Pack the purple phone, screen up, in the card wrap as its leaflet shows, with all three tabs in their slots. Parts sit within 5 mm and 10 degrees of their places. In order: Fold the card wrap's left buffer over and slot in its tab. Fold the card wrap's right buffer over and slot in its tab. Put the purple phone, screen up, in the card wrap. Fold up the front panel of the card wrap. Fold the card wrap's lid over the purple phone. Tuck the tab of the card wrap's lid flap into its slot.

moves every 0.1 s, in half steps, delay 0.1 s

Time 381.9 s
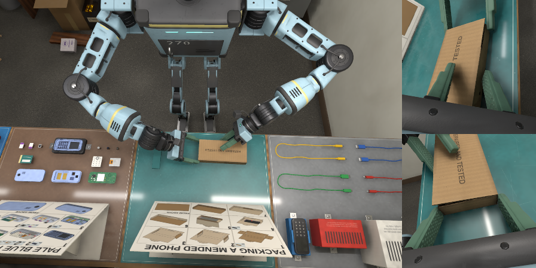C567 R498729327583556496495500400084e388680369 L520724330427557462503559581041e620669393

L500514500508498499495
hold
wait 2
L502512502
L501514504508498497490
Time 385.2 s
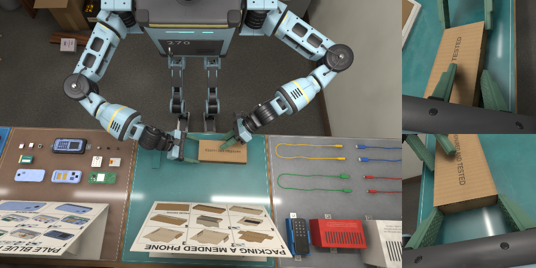C567 R498729327583556496495500400084e388680369 L520724330427558464503555583038e619668393

hold
hold
hold
hold
L500516498504500499514
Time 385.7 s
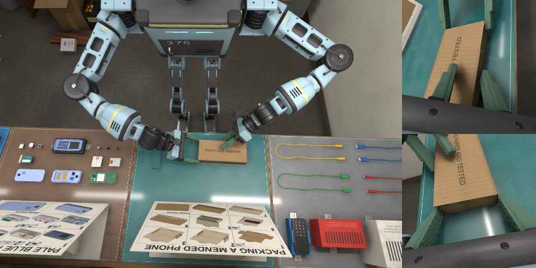C567 R498729327583556496495500400084e388680369 L520724330427558463503556583037e620668393

L500516498504500499504
L500514498
L500510500502500498495
hold
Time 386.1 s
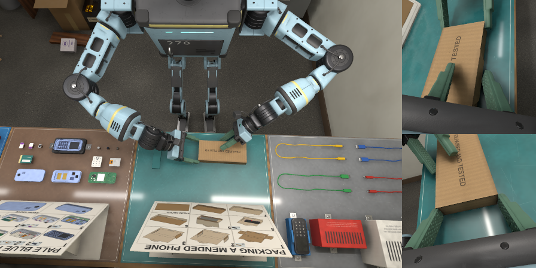C567 R498729327583556496495500400084e388680369 L520726331427558464503555583046e619669393

L500506498502500498495
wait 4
L500506498
hold
hold
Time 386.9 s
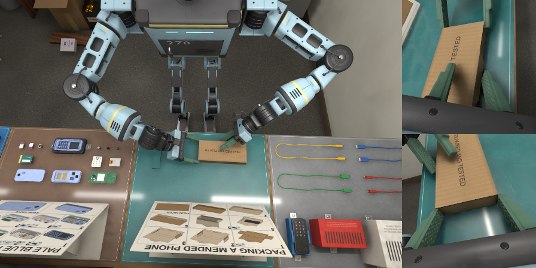C567 R498729327583556496495500400084e388680369 L520725331427559464503555583042e619668392

L500504498516498498500e494486487
L500502498529498498493
L501500496523500497500
L501502494512500498500
